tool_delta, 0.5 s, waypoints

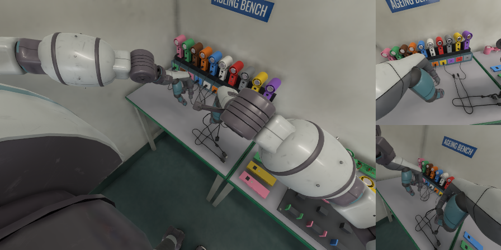R 93 458 365, -19 96 18, 30 -12 95, 0, tips 23 46 133, 28 62 135, 9 56 79. L -3 527 506, 30 94 -17, -53 2 -85, 12, tips 21 -35 153, 23 -81 155, 9 -54 92. Base. Camera 743, 0 82 57, 100 0 0

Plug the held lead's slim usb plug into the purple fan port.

R433558444493512547500t502510495i502491494m500499501 L570459601497500509499t500500500i500500500m500500500 B500500500
